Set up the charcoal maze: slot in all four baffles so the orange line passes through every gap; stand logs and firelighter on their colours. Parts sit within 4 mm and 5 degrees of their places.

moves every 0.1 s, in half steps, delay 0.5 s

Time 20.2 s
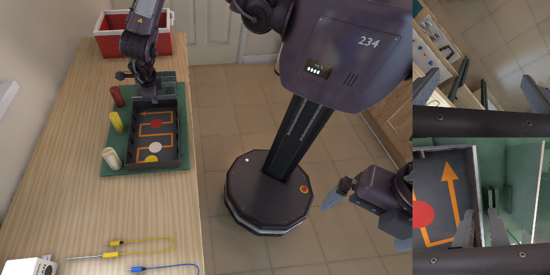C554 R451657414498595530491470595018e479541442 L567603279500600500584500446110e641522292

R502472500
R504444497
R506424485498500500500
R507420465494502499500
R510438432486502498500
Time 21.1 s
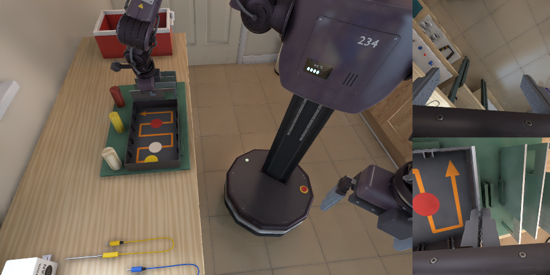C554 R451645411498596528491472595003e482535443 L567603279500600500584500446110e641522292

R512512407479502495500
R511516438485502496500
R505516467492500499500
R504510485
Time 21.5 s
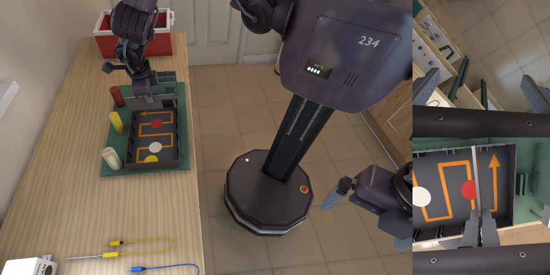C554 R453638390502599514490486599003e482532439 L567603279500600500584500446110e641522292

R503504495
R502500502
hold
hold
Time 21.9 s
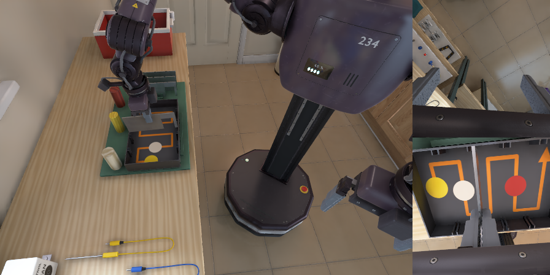C554 R454642372506600502491499600003e477537434 L567603279500600500584500446110e641522292

hold
hold
hold
hold
hold
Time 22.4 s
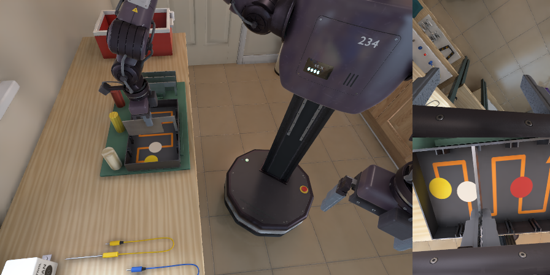C554 R454643371505600501491500600003e476538433 L567603279500600500584500446110e641522292

R503500504
R503504504
R500506502
R498504500
R498506500
R502510502
R504518501499500504500
R506526501499500508500
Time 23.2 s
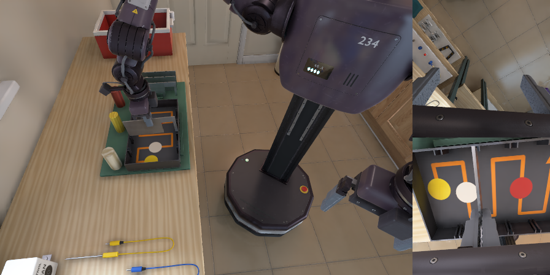C554 R454644372505600501491500600003e476538433 L567603279500600500584500446110e641522292

R507530503499502508500
R506530501
R506524501498500502500
R504512501
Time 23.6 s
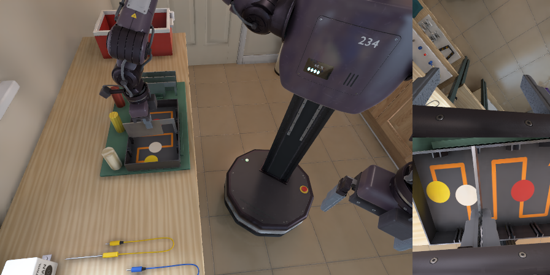C554 R454647371505600501491500600003e475539432 L567603279500600500584500446110e641522292

R504502501
hold
hold
R502502502502500500516
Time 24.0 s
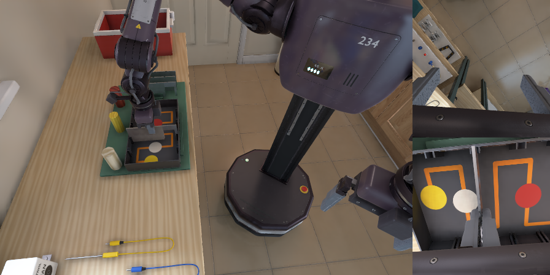C554 R454654371501600500491500600003e473542431 L567603279500600500584500446110e641522292

hold
R502502502500500500500
hold
hold
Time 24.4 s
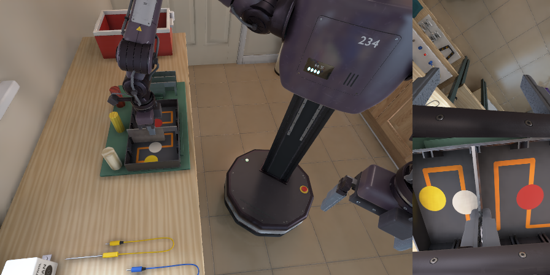C554 R455655371500600499491501600003e473543431 L567603279500600500584500446110e641522292

hold
R502492502
R504472501
R505450503
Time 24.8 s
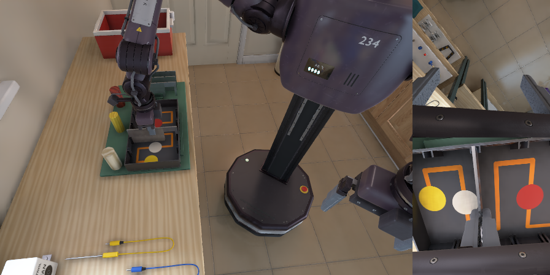C554 R455655371500600500491500600005e473543430 L567603279500600500584500446110e641522292

R502444512
R500450524
R498464553
R494476580e537480557
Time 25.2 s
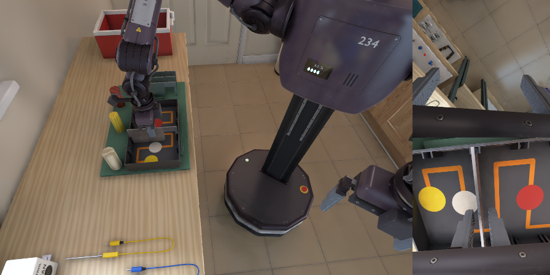C554 R454655371501600500491500600019e473543430 L567603279500600500584500446110e641522292

R495486596e546466552
R494490604 L504498501
R494496606
R494498606
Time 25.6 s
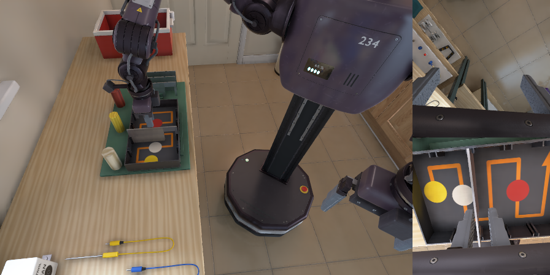C554 R454644375500600500491500600019e476539436 L567603279500600500584500446110e641522292

R494502604
R494504602
R495506596
R495510586500500502500
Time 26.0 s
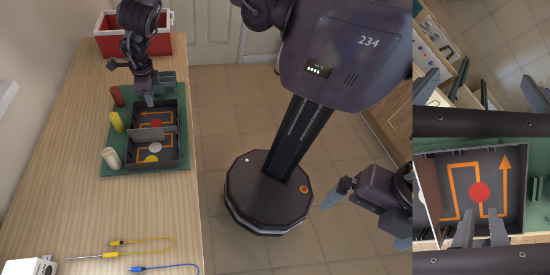C554 R452641396500600500491500600019e487533448 L567603280500600500584500446110e641522292

R497512561
R501512534
R502510514
R501506504
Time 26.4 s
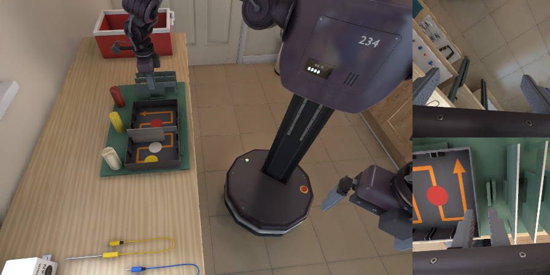C554 R450642419501600500491500600019e498526454 L567603279500600500584500446110e641522292

hold
hold
hold
R504518499
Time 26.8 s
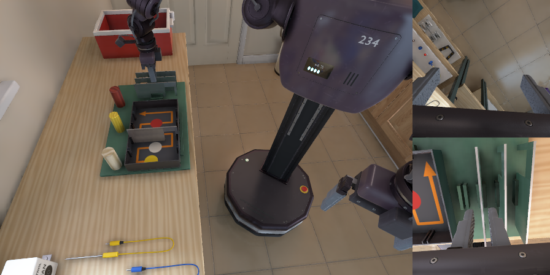C554 R449645430500600500491500600019e501524456 L567603280500600500584500446110e641522292

R504538499
R502546500
R502546500
R504532501
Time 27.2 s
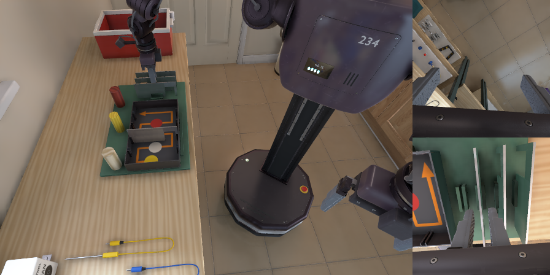C554 R449646431500600500491500600019e500525456 L567603279500600500584500446110e641522292

R504518501500500500481
hold
R502502500
hold
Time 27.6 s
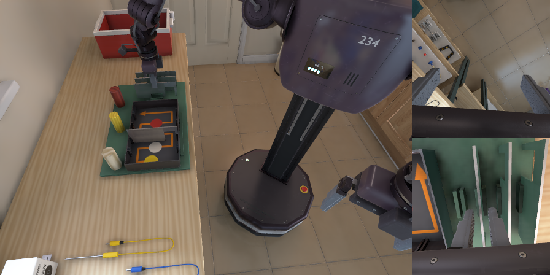C554 R449654430500600500491500600019e496529456 L567603279500600500584500446110e641522292

hold
hold
hold
hold
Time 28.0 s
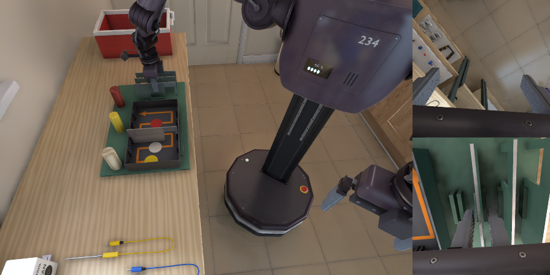C554 R449658430500600500491500600015e494532455 L567603279500600500584500446110e641522292

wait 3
R502500500
hold
hold
R502476500
R502452500
R504432497
R506422489
R508436460502500498500
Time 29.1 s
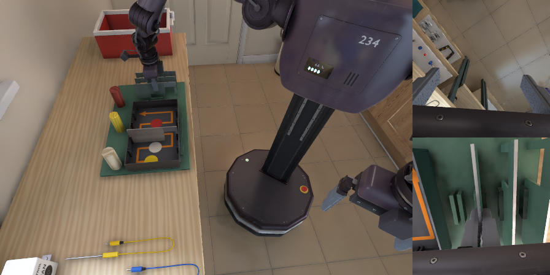C554 R449658430500600500491500600003e493532455 L567603279500600500584500446110e641522292

R509460430
R508482410501500496500
R509496403499500494500
R511506411499500494500
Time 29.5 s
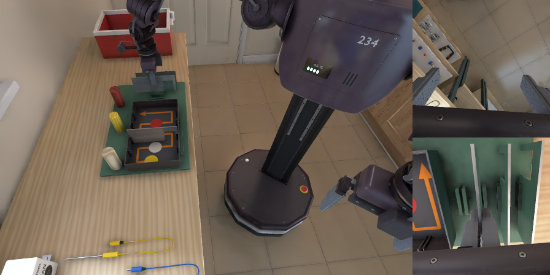C554 R449648430500600500491500600003e498527455 L567603279500600500584500446110e641522292

R511512427
R509516454
R507514477
R503508491
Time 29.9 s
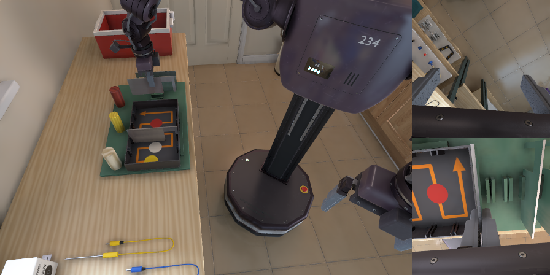C554 R451640413503600501491499600003e497525453 L567603279500600500584500446110e641522292

R502504500500500498500
R502500502
hold
hold
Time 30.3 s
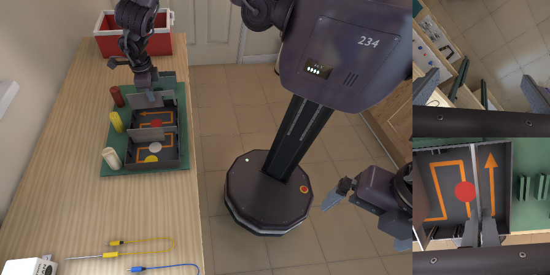C554 R452644400505600501491500600003e488532449 L567603279500600500584500446110e641522292

hold
hold
hold
R504496501
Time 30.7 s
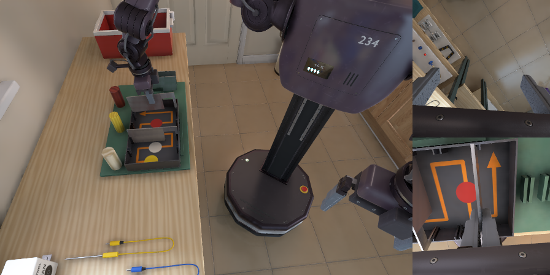C554 R452646399506600501491500600003e486534449 L567603279500600500584500446110e641522292

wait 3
R502500502500500502500
R502504502
R500506500
R496506501
R498506500
R502510500498500502500
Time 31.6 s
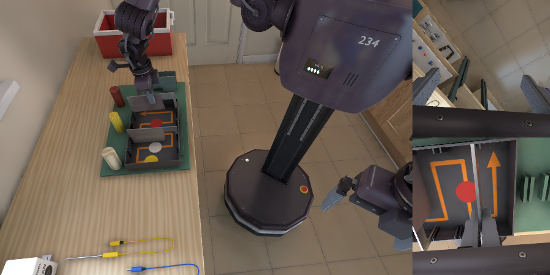C554 R452645399506600501491500600003e487533449 L567603279500600500584500446110e641522292

R506516501499500506500
R506524501499500508500
R506530501499500506500
R506532501499500504500
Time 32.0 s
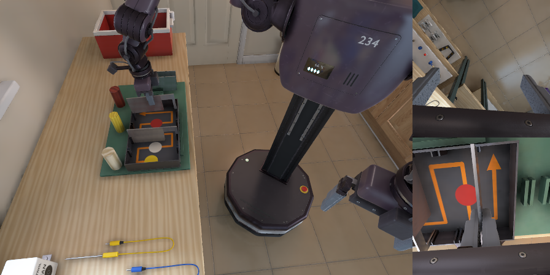C554 R451648399506600501491500600003e486535448 L567603279500600500584500446110e641522292

R505524503
R502512502500500502500
R504504501
hold
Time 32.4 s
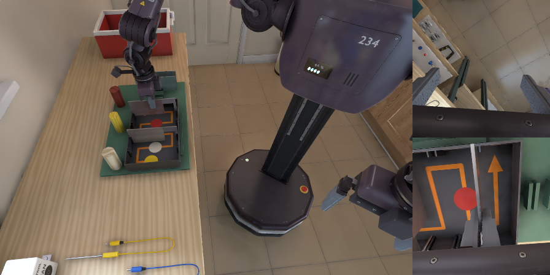C554 R452653399502600500491500600003e485536449 L567603279500600500584500446110e641522292

hold
hold
R502500500500500500515
hold
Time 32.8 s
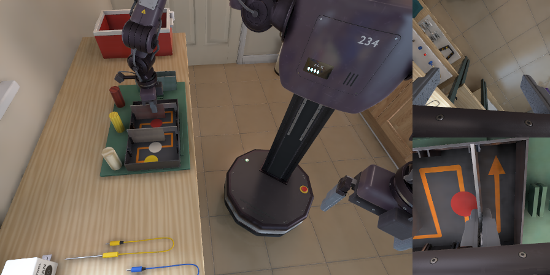C554 R452658399500600500491500600003e483539448 L567603279500600500584500446110e641522292

hold
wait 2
R504498501
R504494501
R502474502
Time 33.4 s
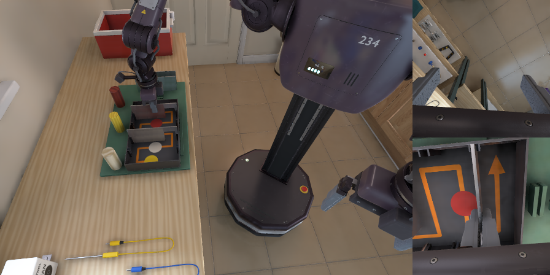C554 R452658399500600500491500600003e483540448 L567603279500600500584500446110e641522292

R502454502
R505448503
R504450510
R499464533
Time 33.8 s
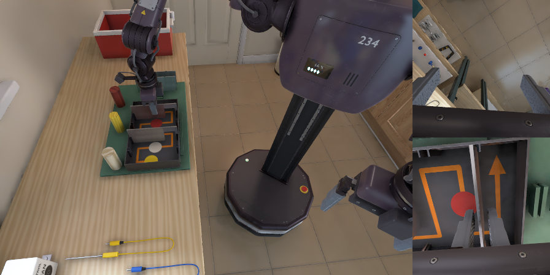C554 R452658399501600500491500600018e483540448 L567603279500600500584500446110e641522292

R497478559
R494488582
R492494594
R493498600
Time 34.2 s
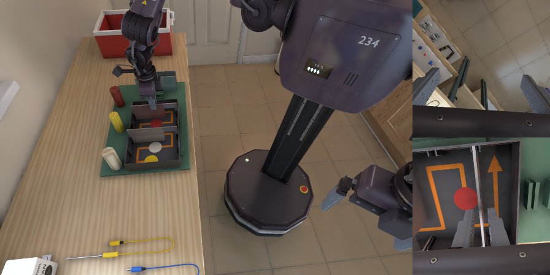C554 R453650399500600500491500600018e486535449 L567603279500600500584500446110e641522292

R495498596500500502500
R495500586
R497502571
R497502549
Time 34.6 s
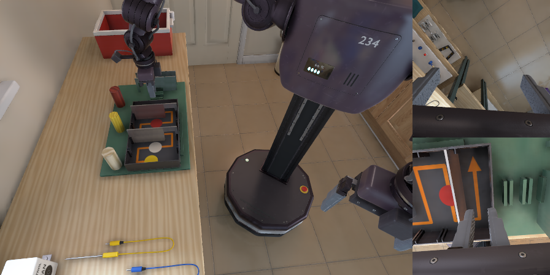C554 R451645411501600500491500600018e494527452 L567603279500600500584500446110e641522292

R500504528
R500502512
R503502506
R504500501
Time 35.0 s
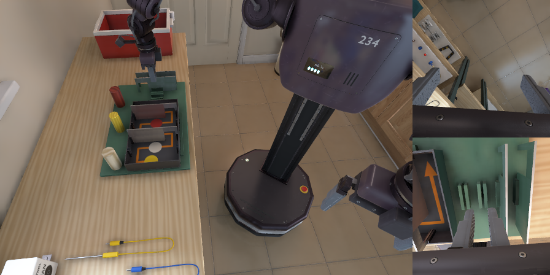C554 R449645432500600500491500600018e501523455 L567603280500600500584500446110e641522292

hold
hold
hold
R500518502
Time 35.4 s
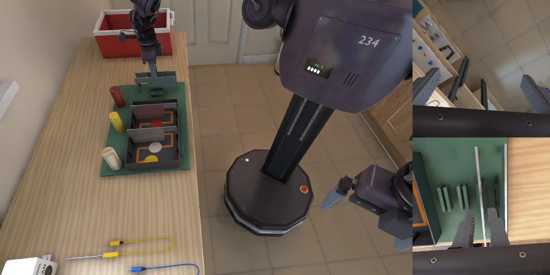C554 R449646439500600500491500600018e502523455 L567603279500600500584500446110e641522292

R500538502
R502546500
R502544500
R502532502500500500500
R502518500500500500482
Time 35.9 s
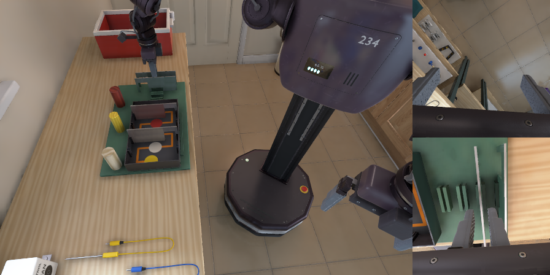C554 R449646439500600500491500600018e502523455 L567603279500600500584500446110e641522292

R502508502
hold
hold
hold
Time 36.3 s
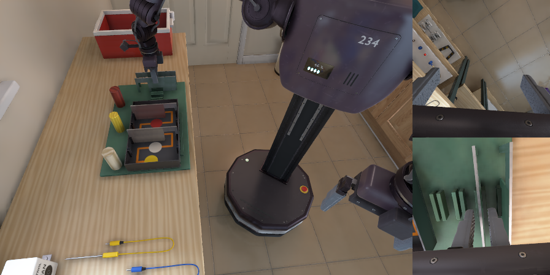C554 R448656439500600500491500600018e497528456 L567603279500600500584500446110e641522292

hold
hold
hold
R502472500
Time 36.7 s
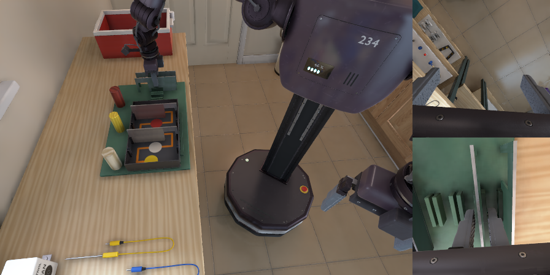C554 R448658439500600500491500600010e495530456 L567603279500600500584500446110e641522292

R502442500
R503416495
R507402483
R509414452
R508436422500500498500e510492496
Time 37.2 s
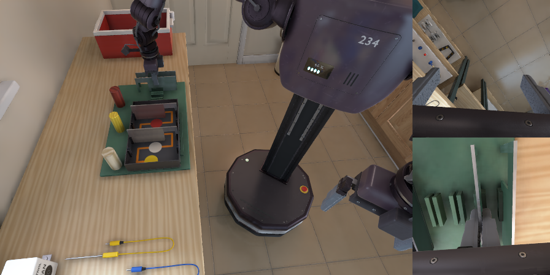C554 R448658439500600500491500600003e495530456 L567603279500600500584500446110e641522292

R509460403e486514504
R510474395499500496500e469518497
R512484393
R514490393
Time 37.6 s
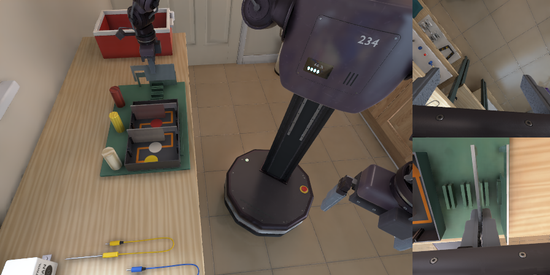C554 R449640436500600500491500600003e504521455 L567603280500600500584500446110e641522292

R514494393500500498500
R513494391
R511496391500500498500
R512498393e444522436
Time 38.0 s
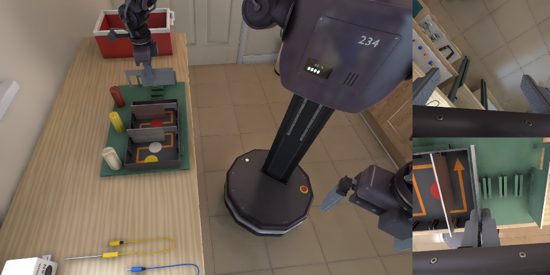C554 R450632415502600500491500600003e503521454 L567603279500600500584500446110e640522292

R512504393498500498500e452512424
R512510393
R511528403498498498500
R511544417
